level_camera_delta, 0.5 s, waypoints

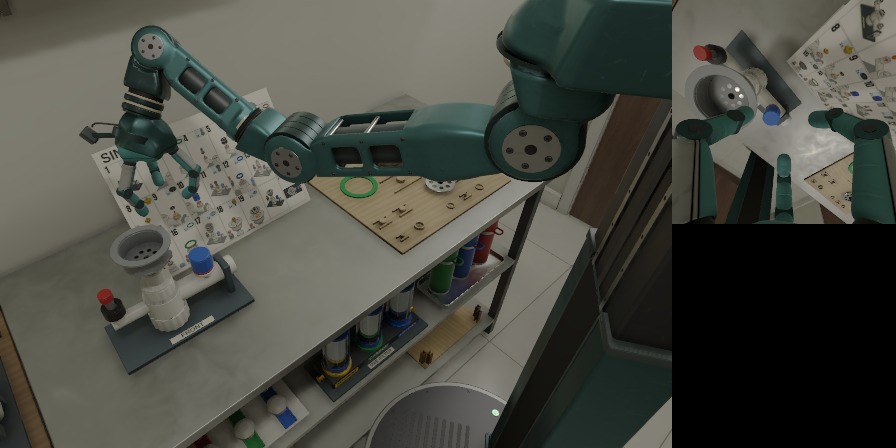R -318 521 652, 0 100 0, 52 0 85, 70, tips 0 -49 153, 35 20 148, -35 20 147. Base. Camera 783, -1 68 73, 100 2 0

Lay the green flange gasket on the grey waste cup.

R545509590501541499464t500520484i486491489m514491489 B500500500
